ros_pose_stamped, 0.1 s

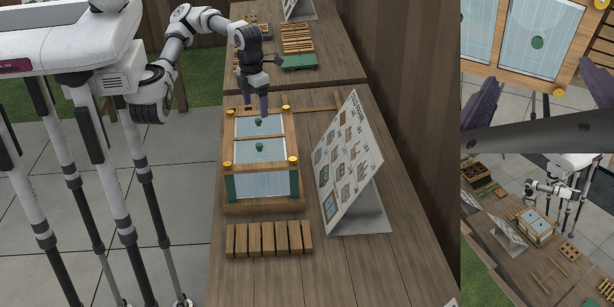R 554 25 330, 1 1 -100, 50 -87 0, 90. Base. Camera 592 -1275 1058, -9 82 -56, 99 2 -11
pose: {position: {x: 0.5538, y: 0.0246, z: 0.3298}, orientation: {x: -0.966, y: -0.258, z: -0.005, w: 0.002}}
gripper: {position: 0.0904}
base: {forward: 0.0000, left: 0.0000, turn_left: 0.000}

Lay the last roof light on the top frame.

finished: true
